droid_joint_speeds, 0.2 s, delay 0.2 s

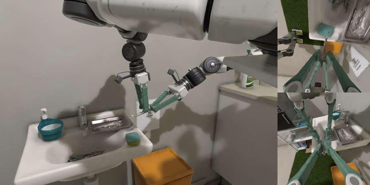R joints 100 0 -88 65 -31 12 -119, 597 259 942, 0 87 -50, 100 0 0, 5. L joints 132 43 -110 94 -70 14 52, 597 307 954, 0 -17 -99, 100 0 0, 25. Torso joints 436. Camera -89 581 1236, 90 -33 -28, -35 -94 -2

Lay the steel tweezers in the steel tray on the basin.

[0.00, 0.00, 0.00, 0.00, 0.00, 0.00, 0.00, 1.00, -0.02, 0.00, 0.00, -0.01, 0.01, -0.01, -0.02, 0.80, 0.000]
